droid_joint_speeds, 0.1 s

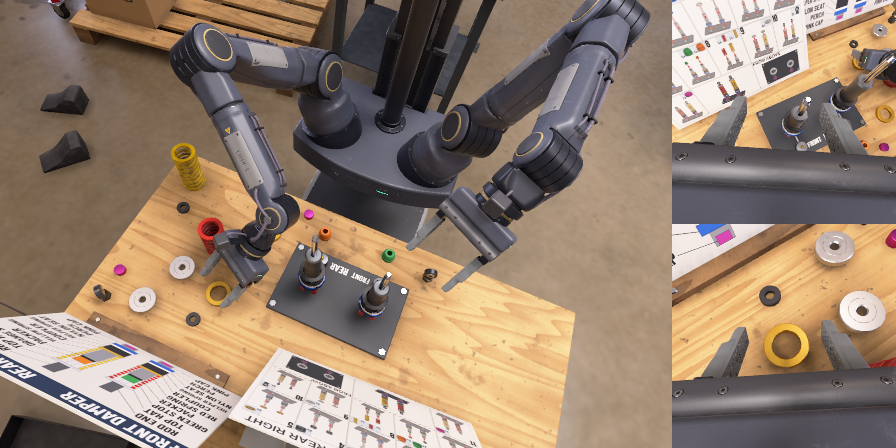R joints 9 49 36 98 -106 67 108, 611 -176 52, 62 -36 -69, -50 -87 1, 74. L joints 25 -3 30 99 5 45 -34, 494 192 307, 62 -36 -69, -50 -87 1, 74. Torso joints 374. Base. Camera 799 99 916, -45 -11 -89, -39 92 8

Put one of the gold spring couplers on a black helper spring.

[0.00, 0.00, 0.00, 0.00, 0.00, 0.00, 0.00, 0.33, 0.00, 0.00, 0.00, 0.00, 0.00, 0.00, 0.00, 0.33, 0.000, 0.000, 0.000, 0.00]
